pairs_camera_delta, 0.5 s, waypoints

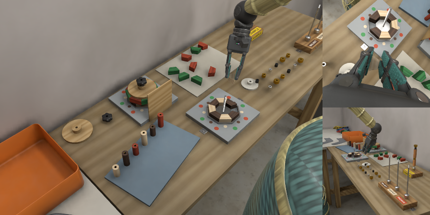R 279 -133 1200, -14 94 30, -95 -22 24, 24. Camera 865, -2 -70 -71

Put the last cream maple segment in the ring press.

position x=+1 y=+82 z=-87 rotation rx=-0.9 ry=-10.5 rz=-11.1 grip=-6
